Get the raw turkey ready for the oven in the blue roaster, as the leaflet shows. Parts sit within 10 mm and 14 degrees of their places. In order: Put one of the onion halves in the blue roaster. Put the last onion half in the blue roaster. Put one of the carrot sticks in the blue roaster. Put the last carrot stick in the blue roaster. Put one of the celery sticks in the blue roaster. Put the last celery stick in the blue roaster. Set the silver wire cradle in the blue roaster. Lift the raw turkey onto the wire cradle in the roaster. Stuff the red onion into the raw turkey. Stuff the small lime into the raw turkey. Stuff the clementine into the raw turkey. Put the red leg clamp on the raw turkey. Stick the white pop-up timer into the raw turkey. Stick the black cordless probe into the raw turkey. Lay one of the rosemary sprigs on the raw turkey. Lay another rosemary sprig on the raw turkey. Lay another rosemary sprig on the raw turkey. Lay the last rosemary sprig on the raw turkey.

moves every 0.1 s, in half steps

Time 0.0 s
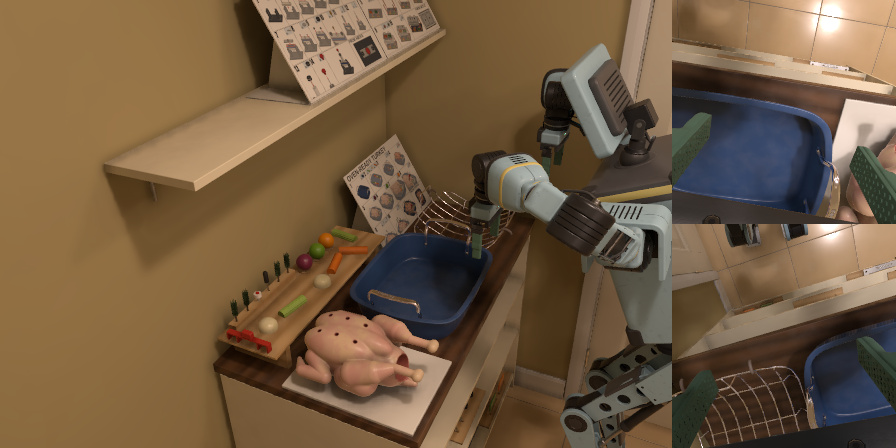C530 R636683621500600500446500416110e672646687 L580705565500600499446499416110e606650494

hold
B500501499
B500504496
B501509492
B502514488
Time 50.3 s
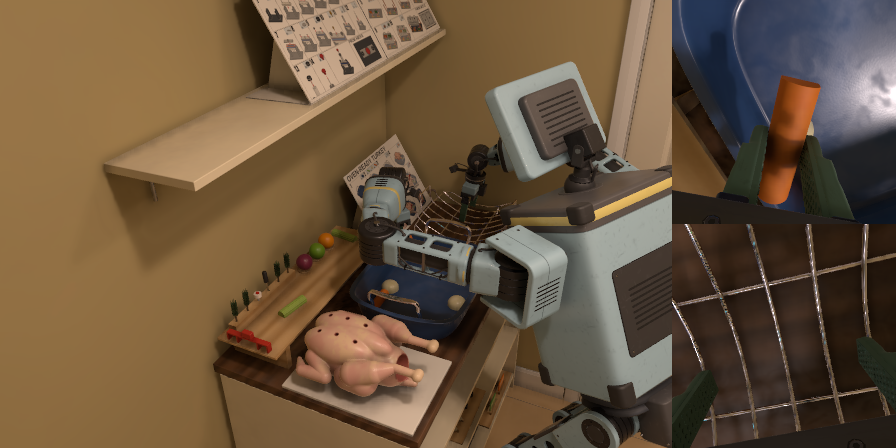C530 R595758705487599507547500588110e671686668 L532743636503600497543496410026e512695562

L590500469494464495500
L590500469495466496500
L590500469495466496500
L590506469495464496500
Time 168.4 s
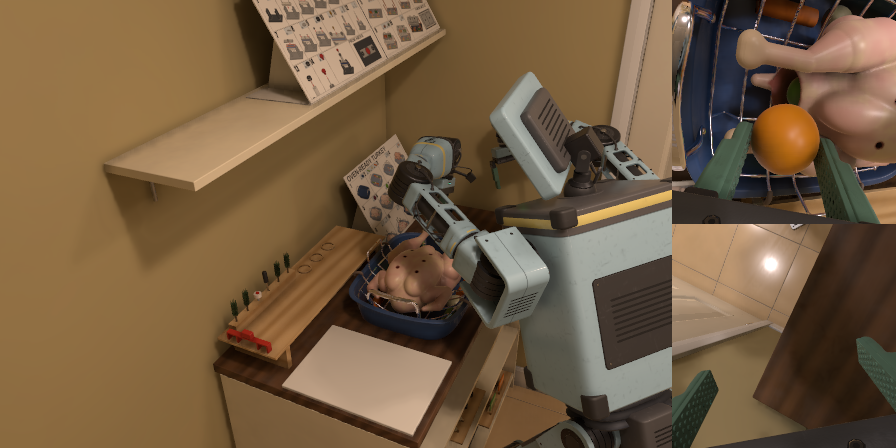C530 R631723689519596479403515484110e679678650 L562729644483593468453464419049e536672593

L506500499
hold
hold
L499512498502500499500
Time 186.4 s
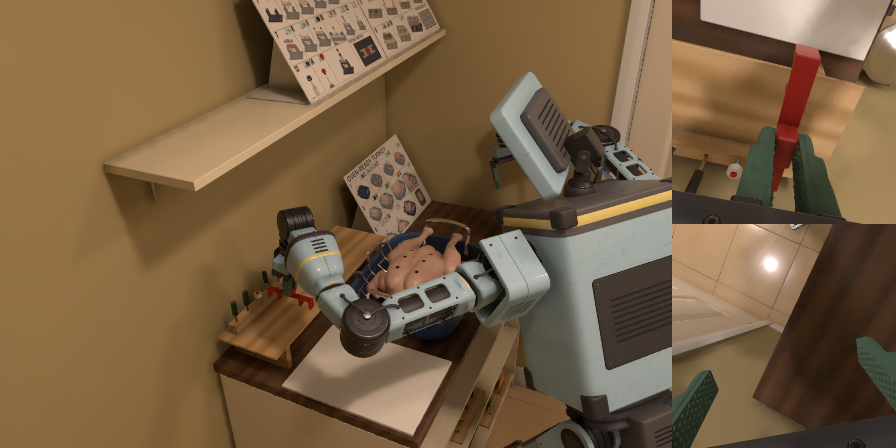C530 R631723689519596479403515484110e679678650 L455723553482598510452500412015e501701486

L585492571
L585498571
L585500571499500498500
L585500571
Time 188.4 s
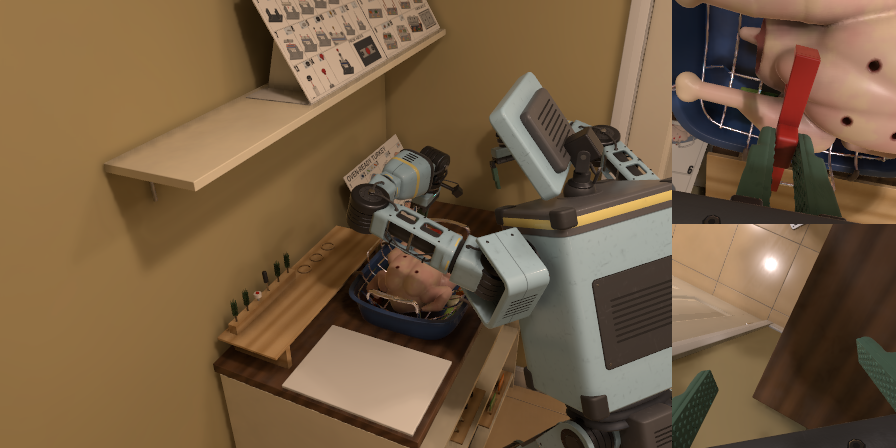C530 R631723689519596479403515484110e679678650 L548726631482598508451498413015e507673565

L573530560e555502578
L562528552e549502563
L544522538
L530516523500500500500
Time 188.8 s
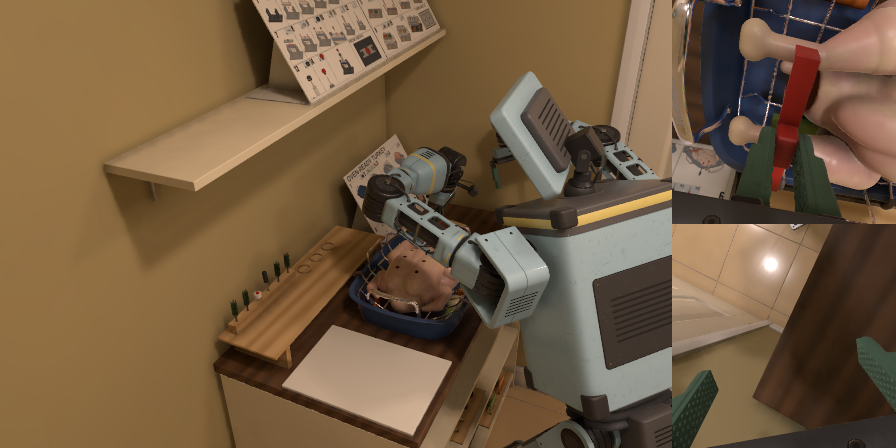C530 R631723689519596479403515484110e679678650 L559731640482598508451498413015e517674579

L514506511
hold
hold
hold
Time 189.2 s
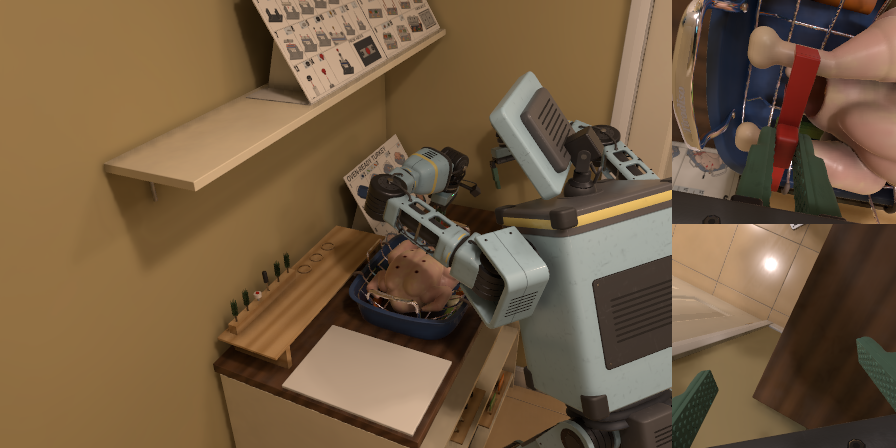C530 R631723689519596479403515484110e679678650 L561732642482598508451498413015e519674580

L500510500501500502500
L500520500502500504500
L500526500
L502526499
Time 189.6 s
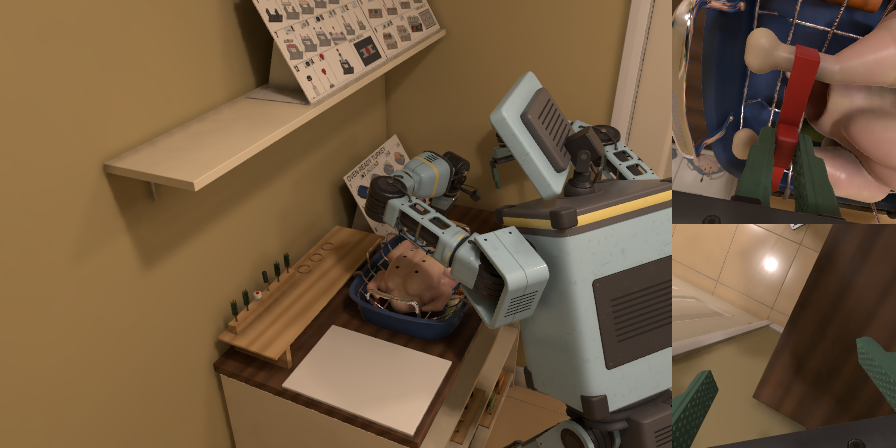C530 R631723689519596479403515484110e679678650 L561736642481598509451498413015e519676581

L501526497
L497522499
L498512501
hold
hold
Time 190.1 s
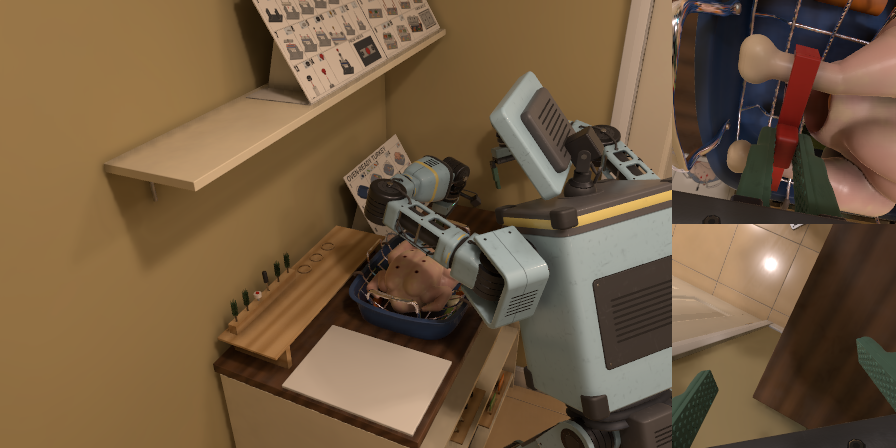C530 R631723689519596479403515484110e679678650 L561739641481598509451498413015e518678581

L498502501500500500521
hold
L500502500
hold
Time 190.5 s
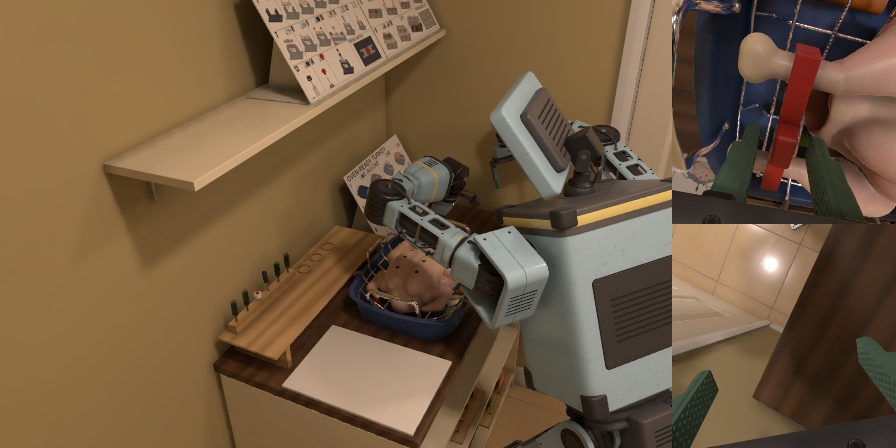C530 R631723689519596479403515484110e679678650 L561740642481598508451498413036e518678581

L502498499
L500486500
L497470499
L484456495500498500500
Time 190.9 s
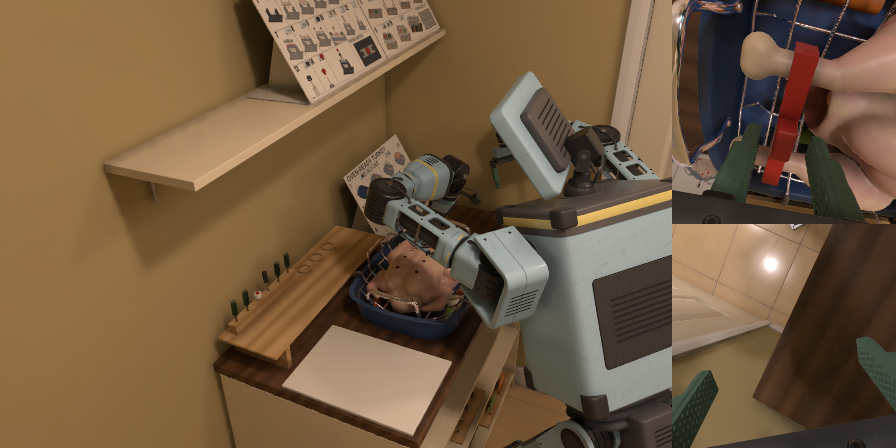C530 R631723689519596479403515484110e679678650 L561738642481598509451498413036e518677581

L466450486500496500500
L438464471499492498500e462486452
L415486460501488497500e447498435
L402500455501486497500e442508424
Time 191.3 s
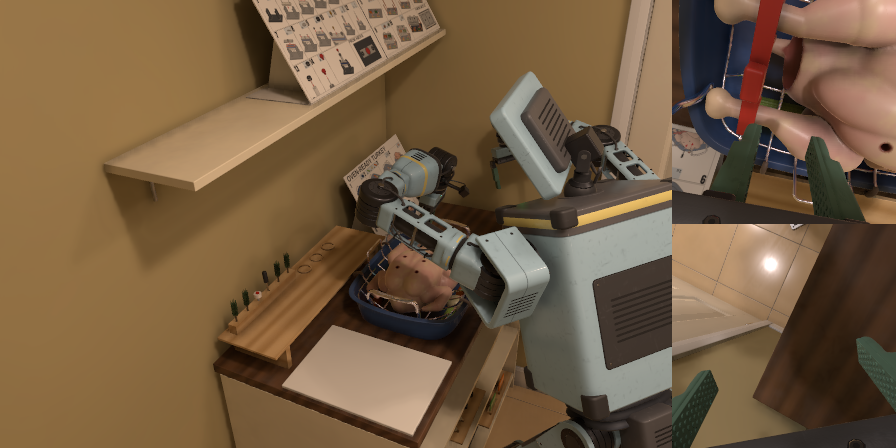C530 R631723689519596479403515484110e679678650 L552729637481598508455498411036e511674571

L399500454499486498500e448510423
L401500454499488498500e456510426
L403500454499488498500
L402496455499486498500
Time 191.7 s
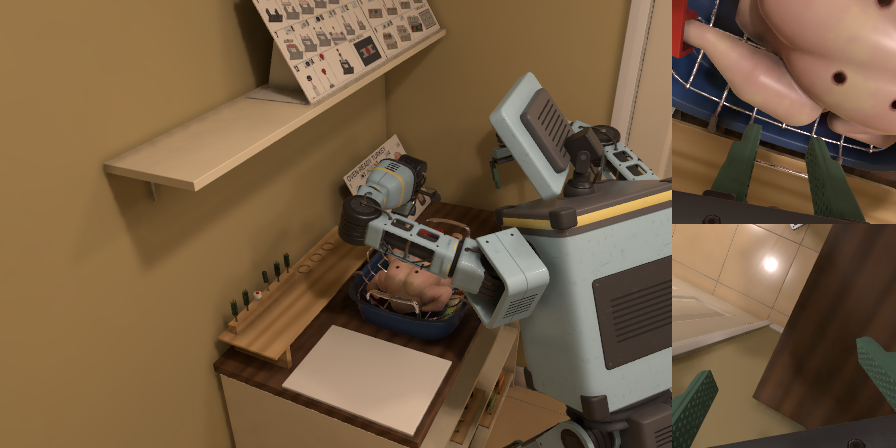C530 R631723689519596479403515484110e680678650 L530729627482598506464499407036e501676554

L401500454499486498500
L401500454499486498500
L402500455499488498500
L402498455499488498500e486514440
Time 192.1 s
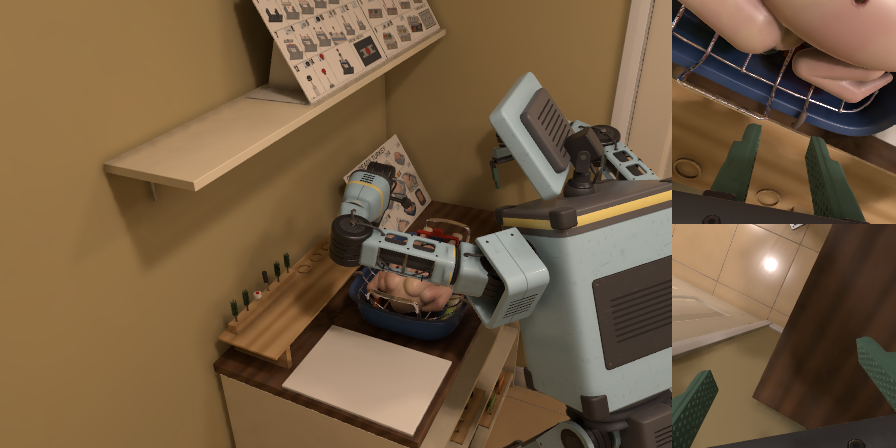C530 R631723689519596479403515484110e680678650 L506729616484599504474500403036e495681540

L401498454501486497500e488512441
L402498455502486499500e492510444
L402500455500488500500
L402500455499488498500
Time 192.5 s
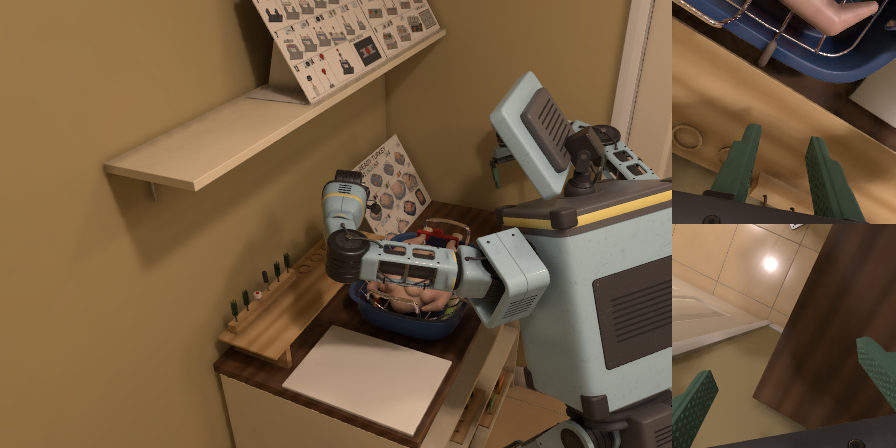C530 R631723689519596479403515484110e679678650 L485729606485599503484500401036e493683528

L402500455499486498500
L401500454500486500500
L401500454500486500500
L402500455499488498500
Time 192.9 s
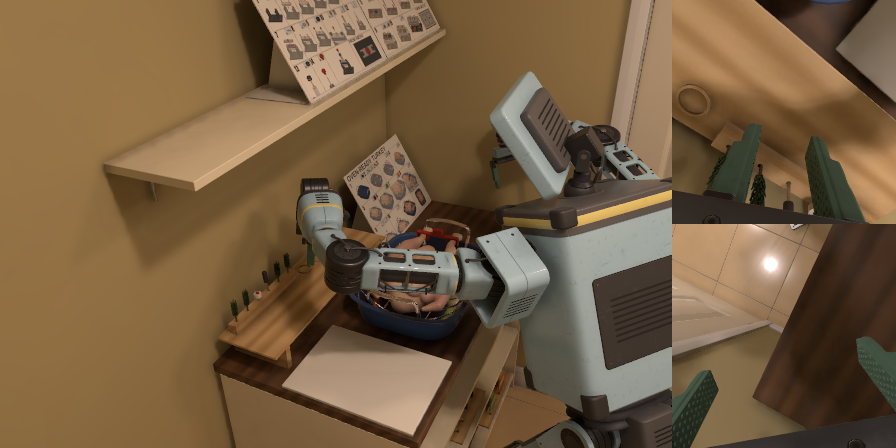C530 R631723689519596479403515484110e679678650 L464729596487599501494500400036e493686522

L403500454499488498500
L403498454500486500500e502496508
L403498454500486500500e502490517
L411498460500488500500
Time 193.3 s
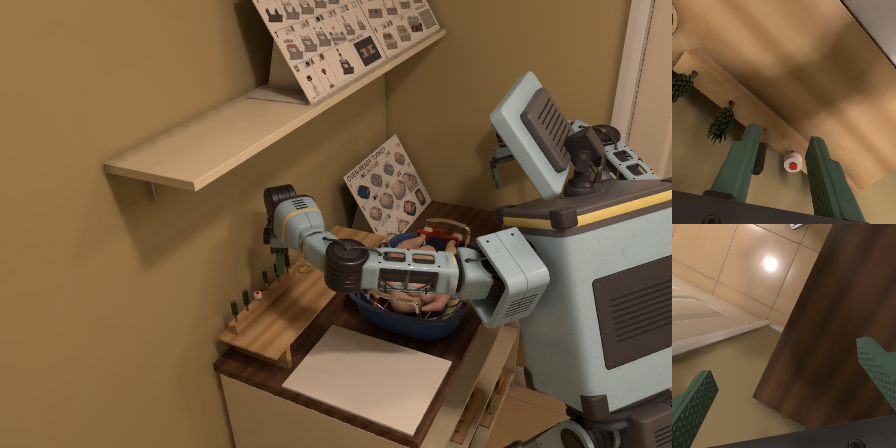C530 R631723689519596479403515484110e679678650 L443728586489599500504500400036e493686524

L423500467500490500500
L444498477500494500500
L464498487500496500500
L482498496
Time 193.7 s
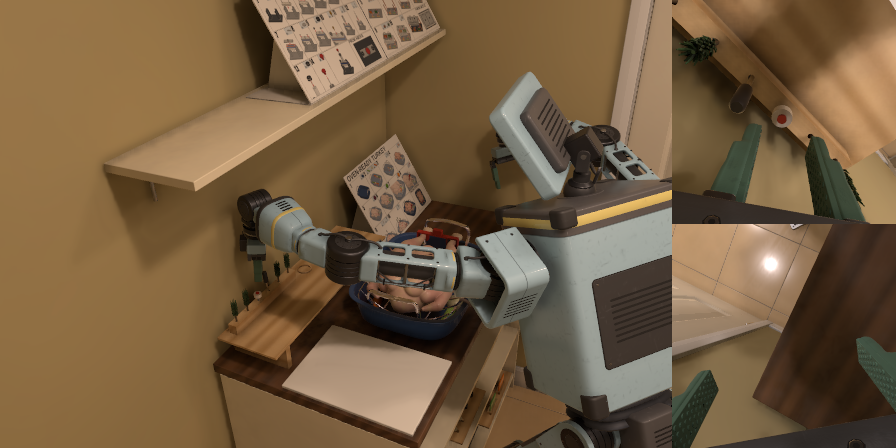C530 R631723689519596479403515484110e679678650 L431728581491600499509500400036e493685530

L495500498
hold
hold
L498512501
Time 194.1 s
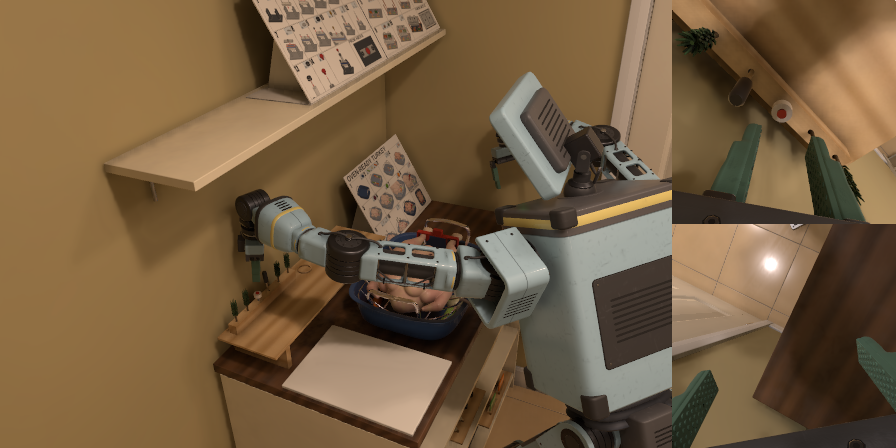C530 R631723689519596479403515484110e679678650 L430728580490600499509500400036e493685531

L496524502
L494540501
L494550501
L494554501
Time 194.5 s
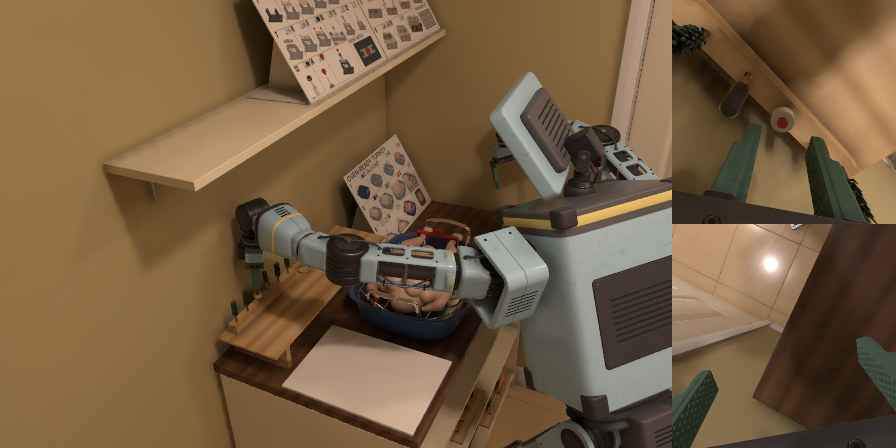C530 R631723689519596479403515484110e679678650 L429736581490600499509500400036e493688531

L494550501
L496540500
L497530499
L500516500
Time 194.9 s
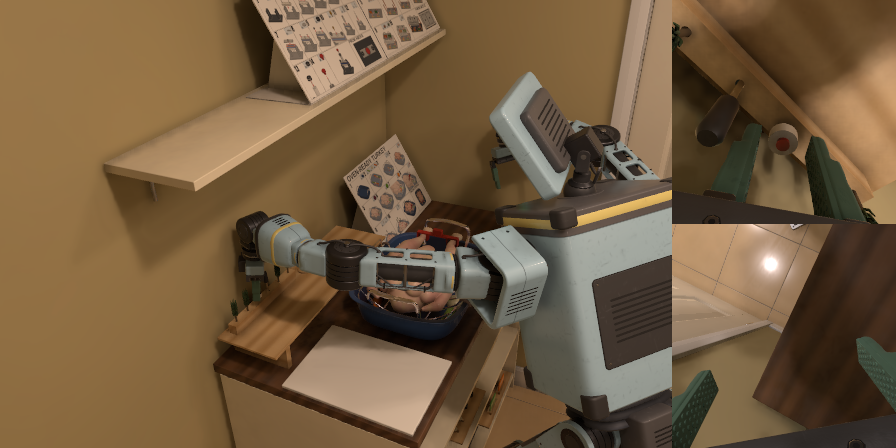C530 R631723689519596479403515484110e679678650 L428745581490600499509500400036e493691532

hold
hold
L499498498501500502497
hold
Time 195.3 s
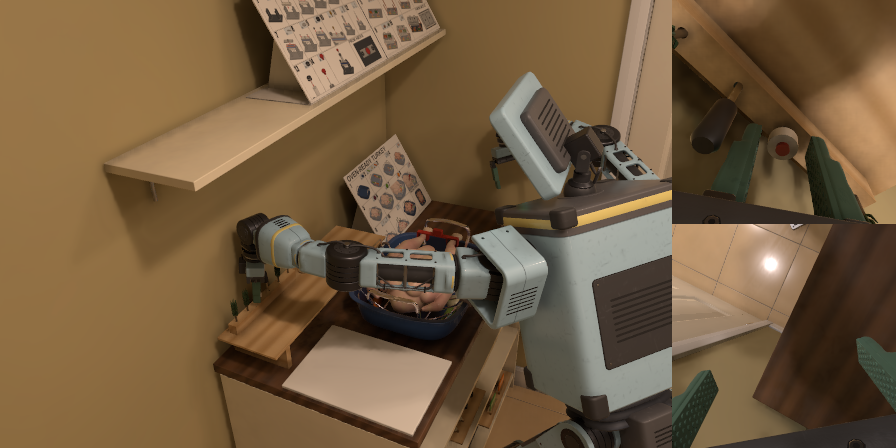C530 R631723689519596479403515484110e679678650 L428746581490599499509500400033e493691531

L500500500500500500497
hold
L500500500500500500497
L500500500
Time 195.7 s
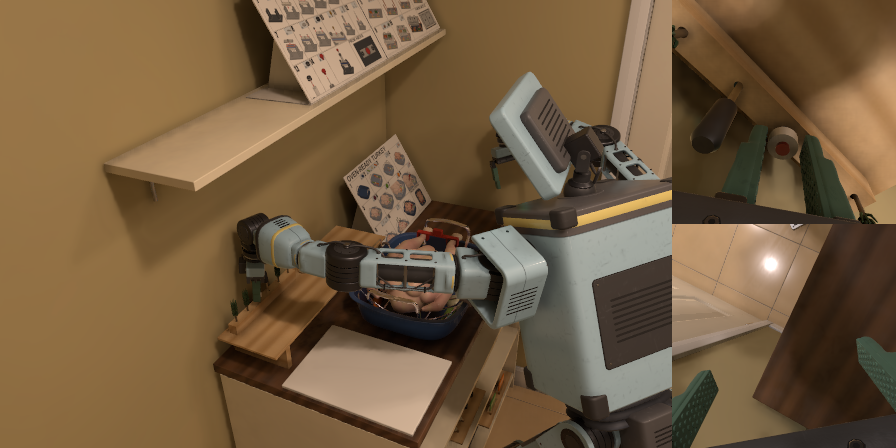C530 R631723689519596479403515484110e679678650 L428746581490599499509500400027e492691531

L500500500500500500497
hold
L500500500500500500497
hold
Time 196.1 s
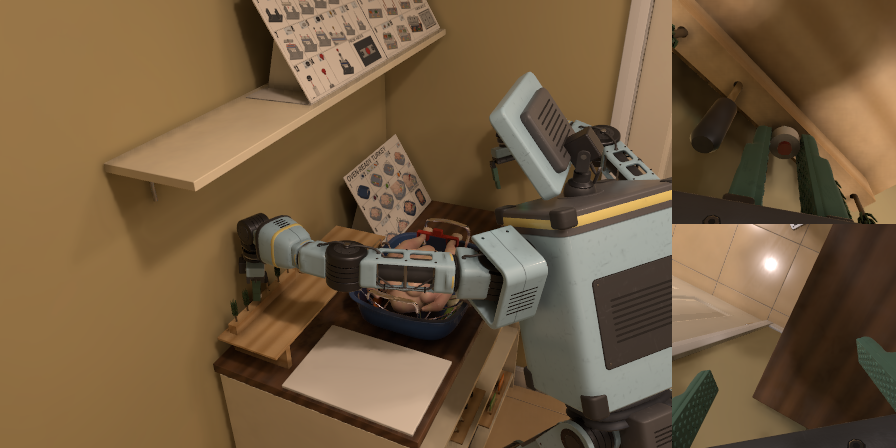C530 R631723689519596479403515484110e679678650 L428746581490599499509500400021e493691531

L500500500500500500497
hold
L500498500
L500490500
L500480500500500500497
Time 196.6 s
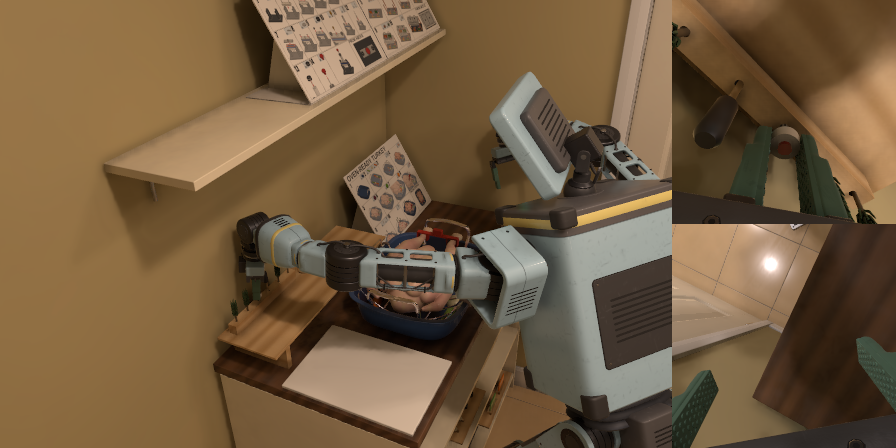C530 R631723689519596479403515484110e679678650 L428744581490599499509500400021e493691531

L500468500
L500460500
L500464500
L500474500
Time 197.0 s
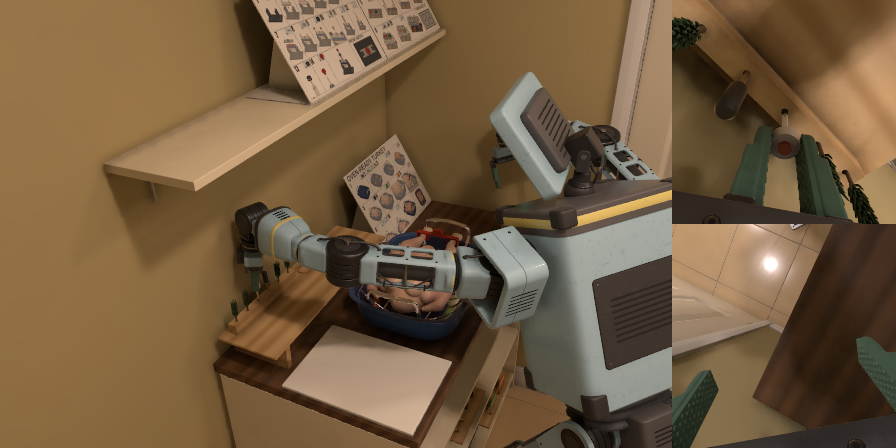C530 R631723689519596479403515484110e679678650 L428738581490599499509500400021e493688532

L498486501
hold
hold
hold
L509490500
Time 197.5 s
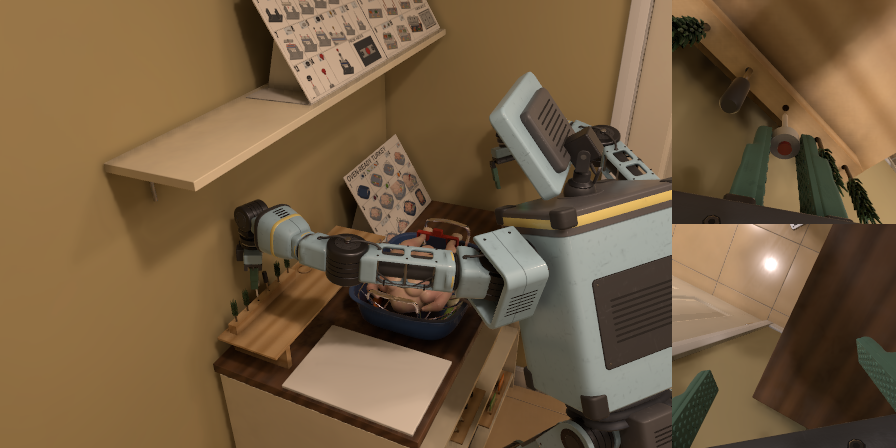C530 R631723689519596479403515484110e679678650 L428736581490599499509500400021e493688532

L517476503
L530456505
L543442505
L559432506e501476466
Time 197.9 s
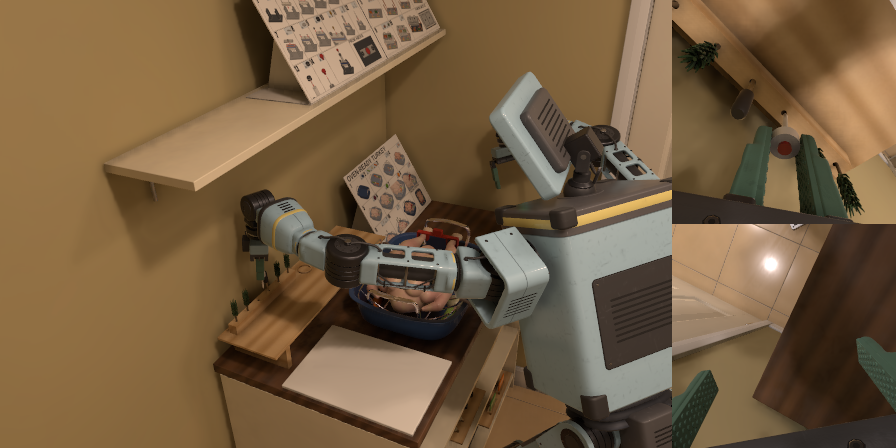C530 R631723689519596479403515484110e679678650 L432729582489599500509501400021e493685527

L572432509499500498500
L587446512
L598466512497500499500
L603482513
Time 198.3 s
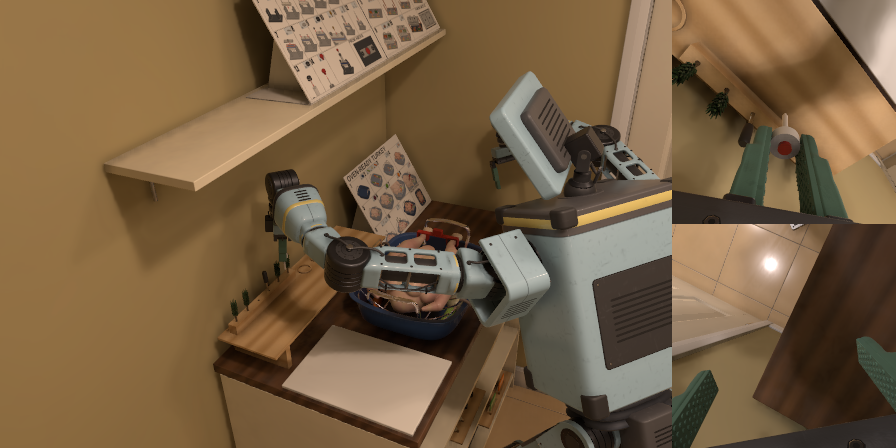C530 R631723689519596479403515484110e679678650 L451716584489599499509500400021e493683519

L606492514
L607500513
L609502512499502498500
L607502513
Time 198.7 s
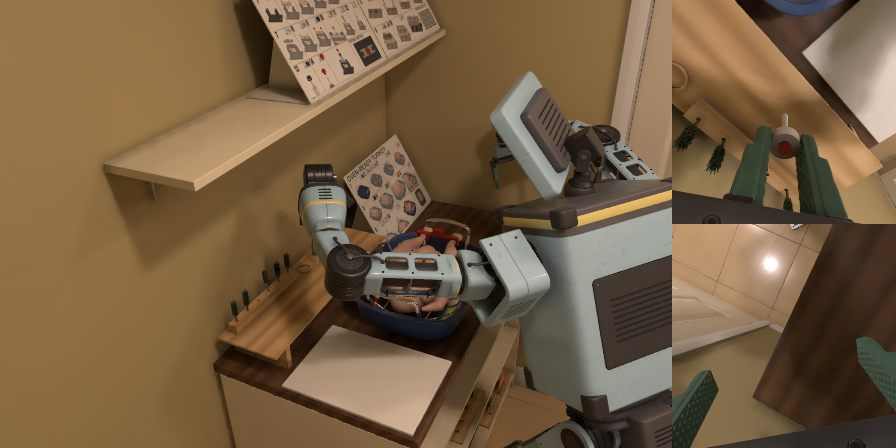C530 R631723689519596479403515484110e679678650 L474715586488599499509500400021e493685515

L608500515e502492504
L608500515e502484513
L609500512497500499500
L609500512
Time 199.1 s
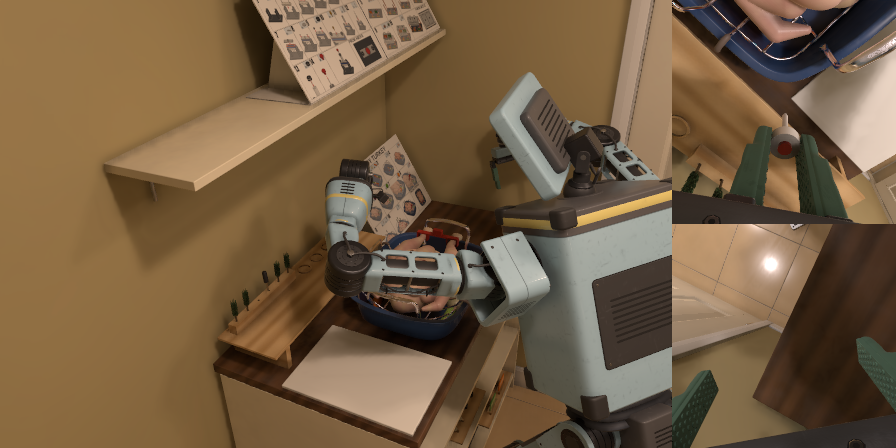C530 R631723689519596479403515484110e679678650 L496715589487599498509499400021e493683517

L608502515
L608504515
L610506514498502496500e506472548
L608510515e509470554
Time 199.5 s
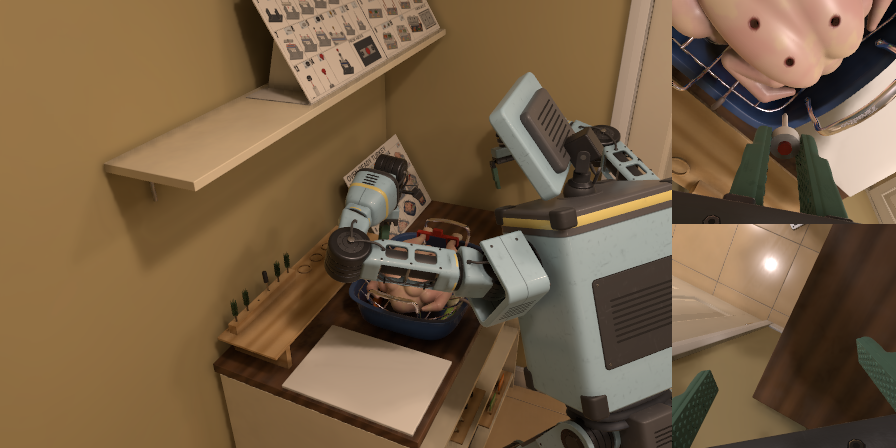C530 R631723689519596479403515484110e679678650 L519715592487599498508499400021e494678525

L606514514497500499500e512468559
L596520512e513476561
L581518511e514480555
L559516506e511486539
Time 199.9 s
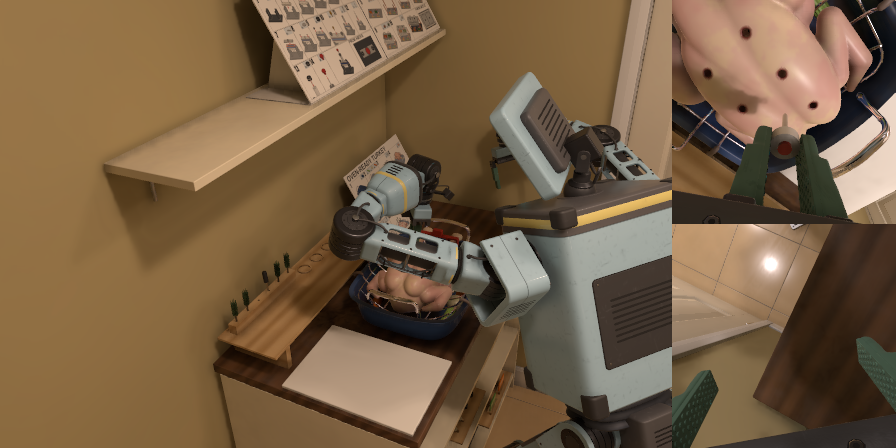C530 R631723689519596479403515484110e679678650 L539719595486599497508498400021e497672538

L538512504e509490527
L520506504
hold
hold
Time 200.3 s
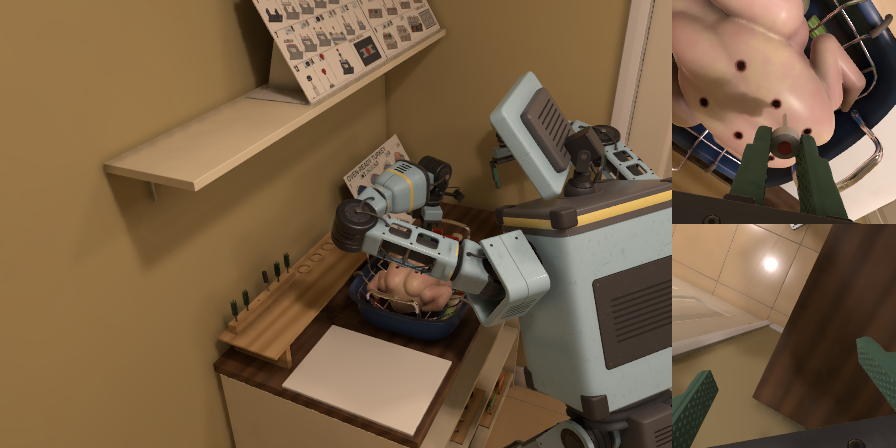C530 R631723689519596479403515484110e679678650 L544720595487599497508498400021e498671542

hold
L504500509
L507502519499500498500
L504508516
L496516506
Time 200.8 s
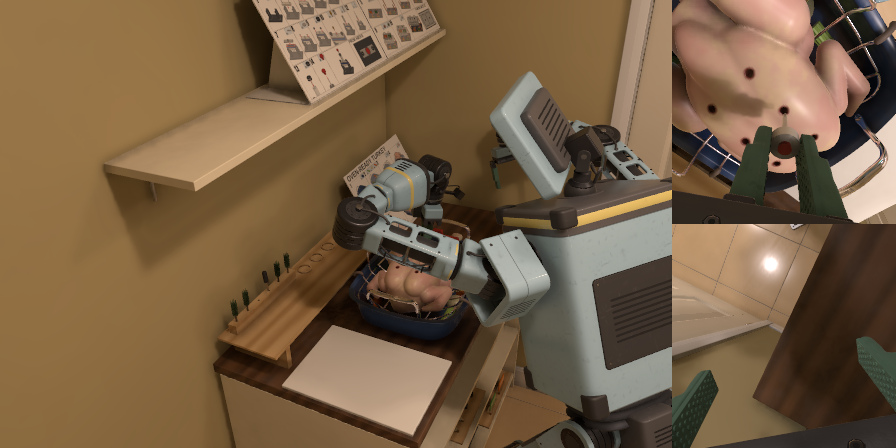C530 R631723689519596479403515484110e679678650 L545721598488599496508497400021e499671544

L492520497
L491520496
L493520499
L496522500
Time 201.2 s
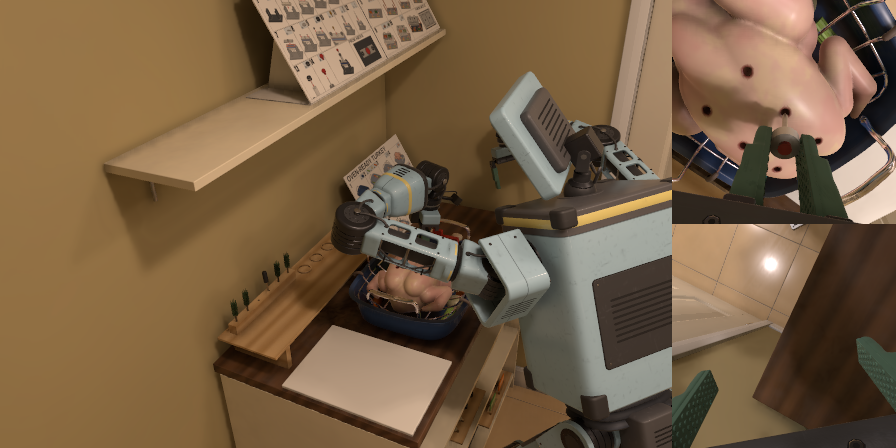C530 R631723689519596479403515484110e679678650 L544725597488599496508497400021e498673543

L500526500
L500530500
L502532499
L502528499
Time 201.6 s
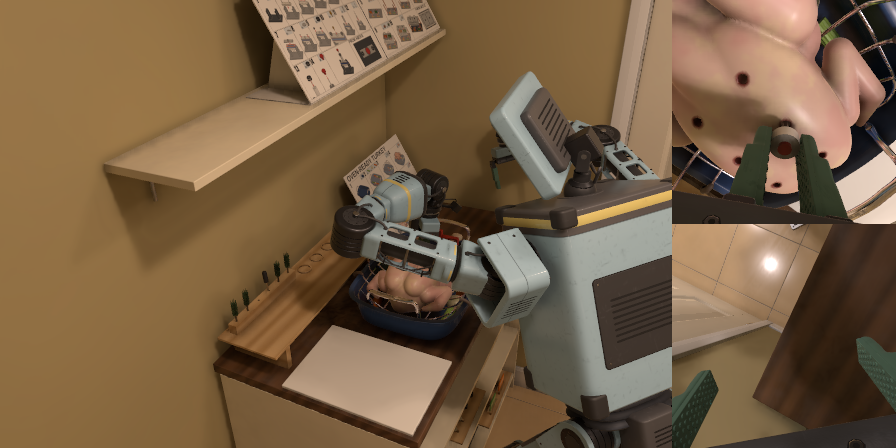C530 R631723689519596479403515484110e679678650 L544731597488599496508497400021e497676544

L502516499
hold
hold
hold
L498500501500500500517
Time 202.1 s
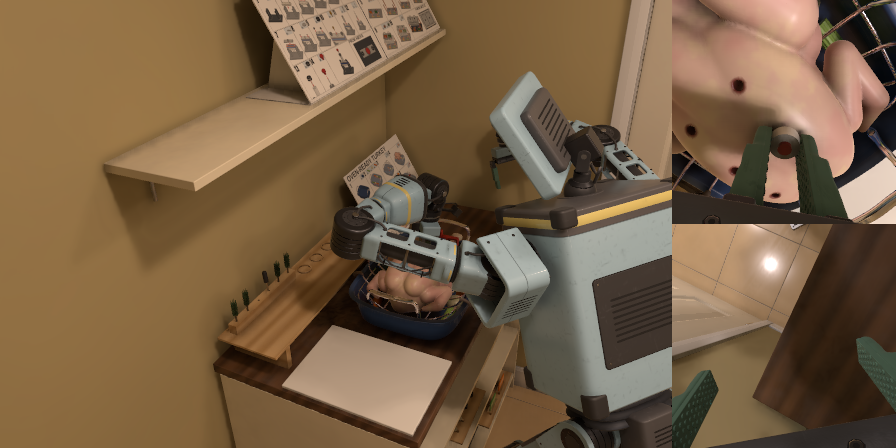C530 R631723689519596479403515484110e679678650 L544733597488599496508497400021e497677544

hold
hold
hold
L502492499
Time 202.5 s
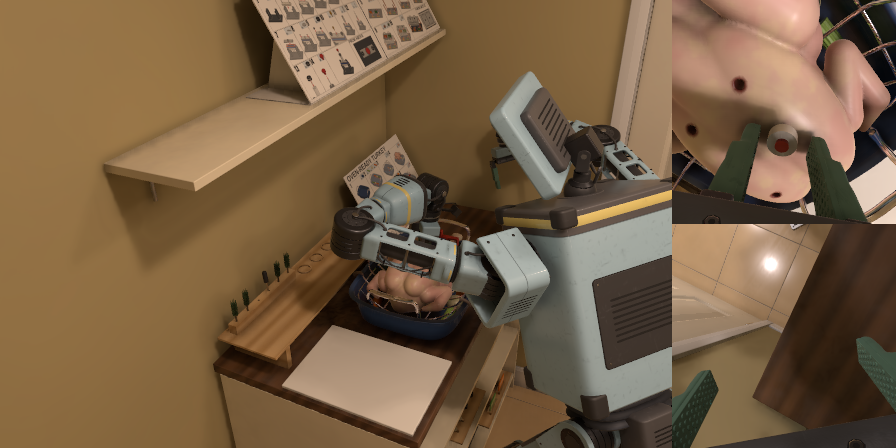C530 R631723689519596479403515484110e679678650 L544733597488599496508497400038e497677544

L502480499
L489468501500502500500e501484488
L469460500502506499500
L442466496502510499500
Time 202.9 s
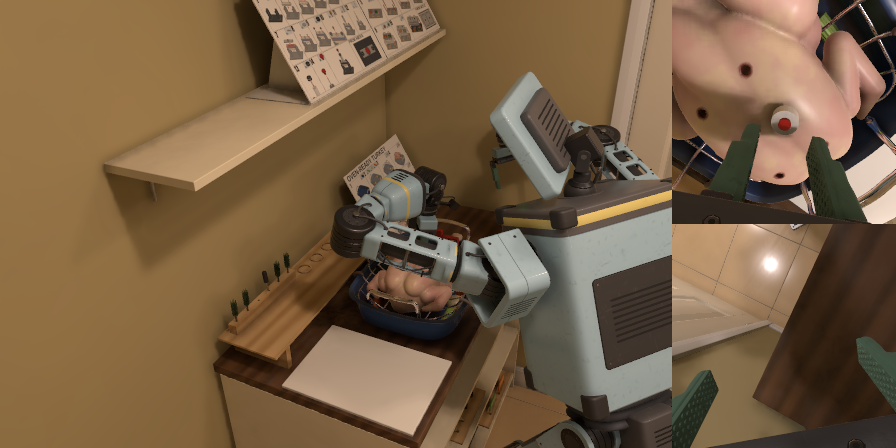C530 R631723689519596479403515484110e679678650 L541727597488599497506498400038e497675541

L414482494500512500500
L398494493500514500500
L392498494502516499500
L392498494503518501500e494520443
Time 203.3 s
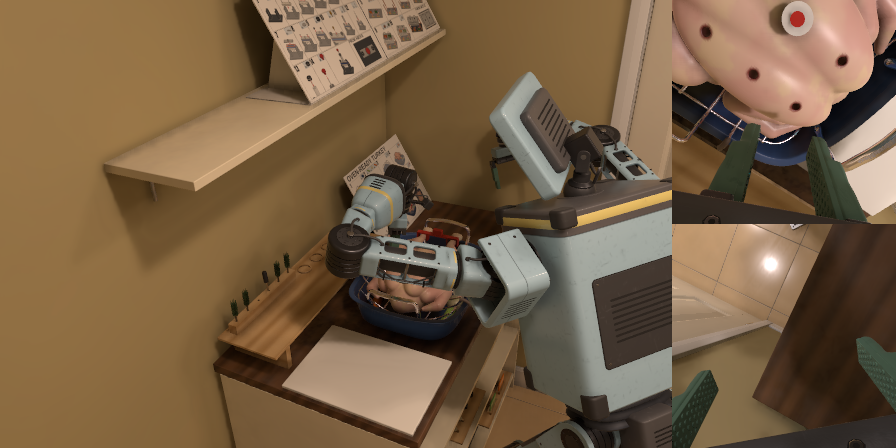C530 R631723689519596479403515484110e680678650 L521725596489599499496498400038e494681528

L394496493501516502500
L394496493501516502500
L394496493500516500500
L394498493500516500497
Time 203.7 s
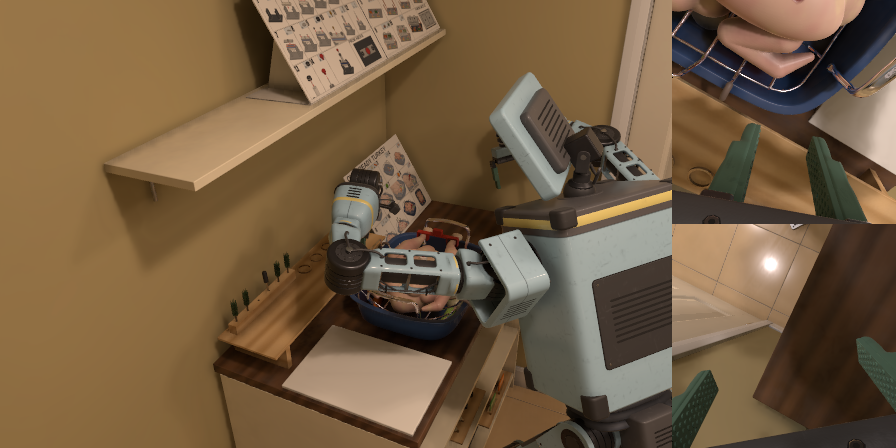C530 R631723689519596479403515484110e680678650 L498724594490599500484498401038e493685519

L394498495503516501500
L394498495503516501497
L394496495501516502500e501496502
L392496494501516502500e500492509
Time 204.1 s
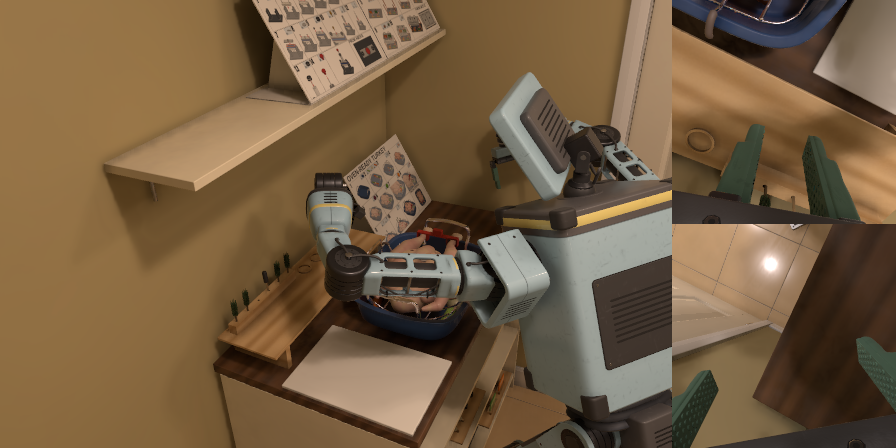C530 R631723689519596479403515484110e680678650 L475723593491600502472499404032e493686517

L393496496501518502500e501492515
L394498495501518502500
L394496495501516502500
L400496497501514502500
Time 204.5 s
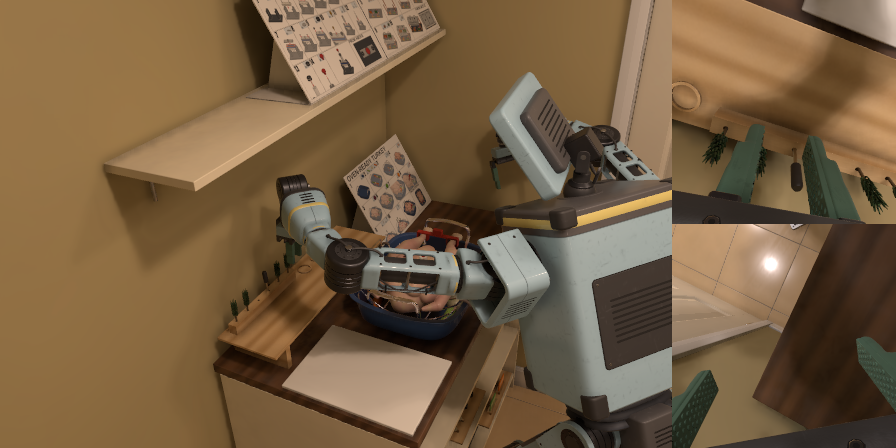C530 R631723689519596479403515484110e679678650 L456723591492600503461500408032e493684522

L411496496501514502500
L429496497501512502500
L451498500502508504500
L472498503
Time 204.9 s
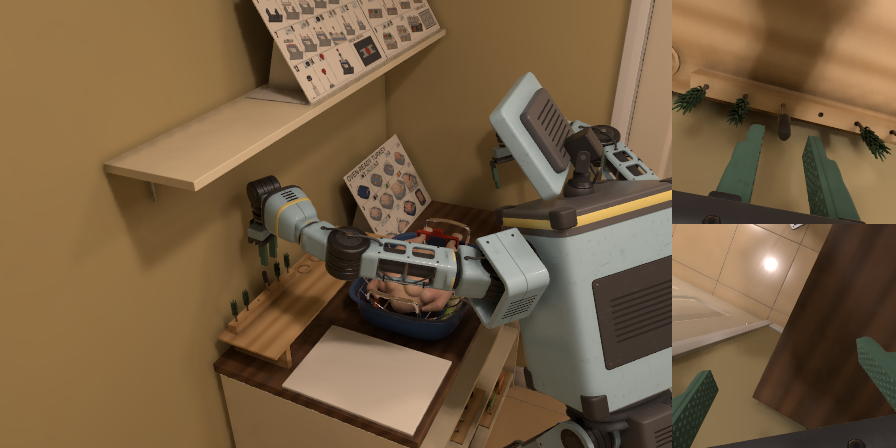C530 R631723689519596479403515484110e680678650 L437722590492600505452501412032e494683532

L488498504
hold
hold
hold
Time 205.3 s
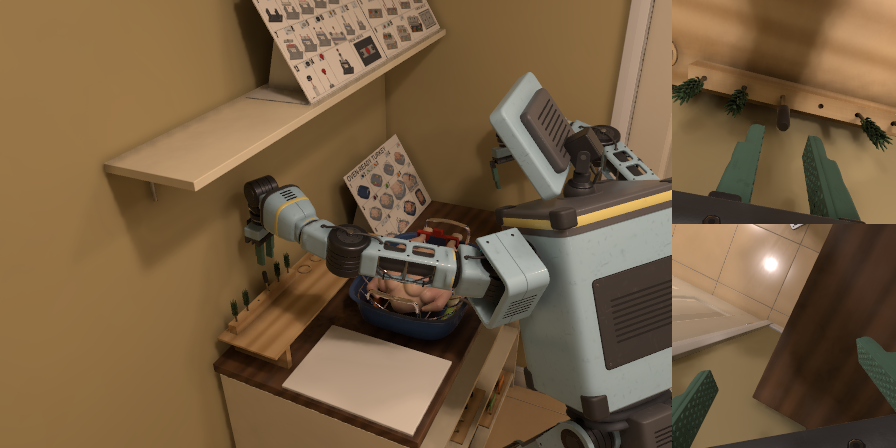C530 R631723689519596479403515484110e680678650 L436722590491600505452500412032e494682533

L500500500
L500502500
L498510501
L495522503
L491540504
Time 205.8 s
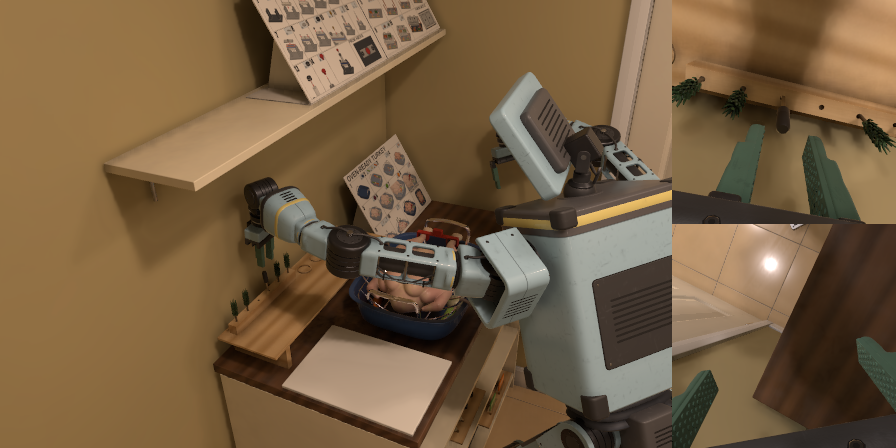C530 R631723689519596479403515484110e679678650 L435724590491599505452500412032e494683534

L491552504
L491556504
L493552504
L496540502
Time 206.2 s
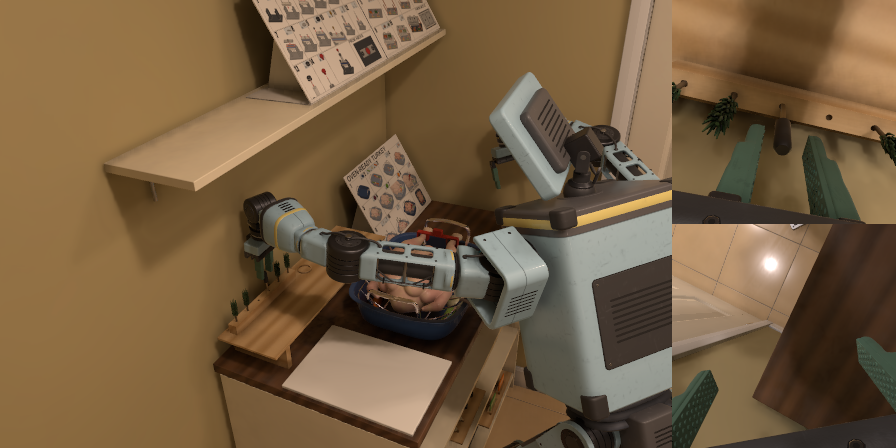C530 R631723689519596479403515484110e679678650 L434736591492600505452500412032e493688535

L498528501500500500500
L498514501
hold
L500500500
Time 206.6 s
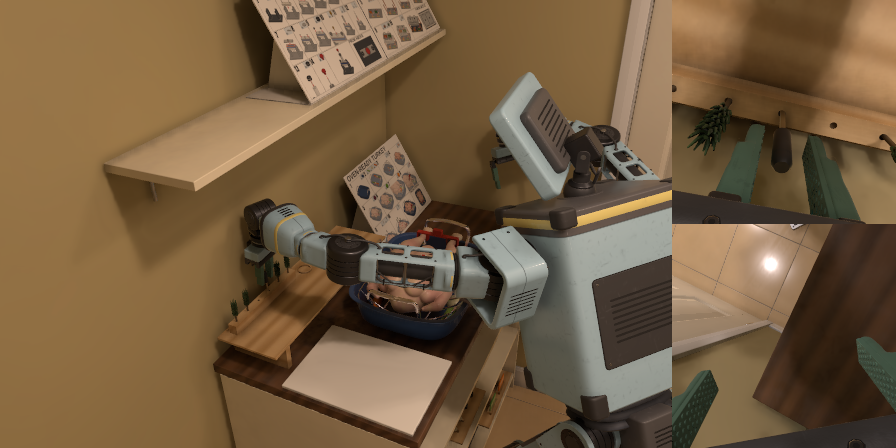C530 R631723689519596479403515484110e680678650 L433739592492600505452500412032e493689535

L500500500500500500497
hold
hold
L502500499500500500497
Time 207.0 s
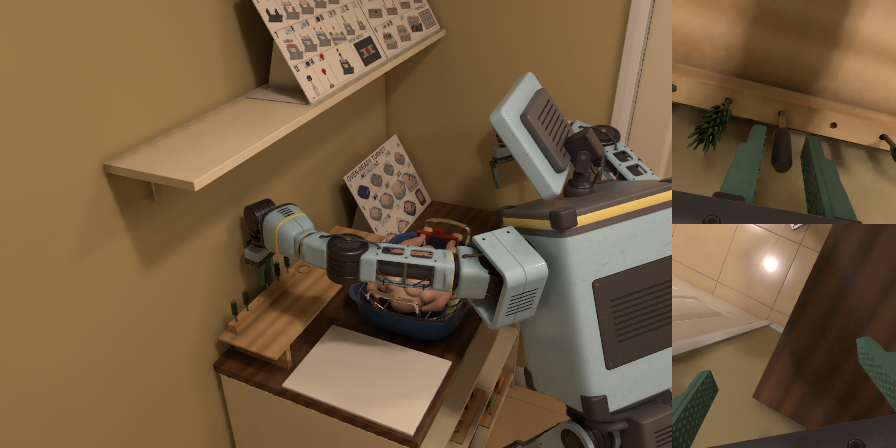C530 R631723689519596479403515484110e680678650 L433739592492600505452500412026e493689535

hold
L500500500500500500497
hold
L500500500500500500497
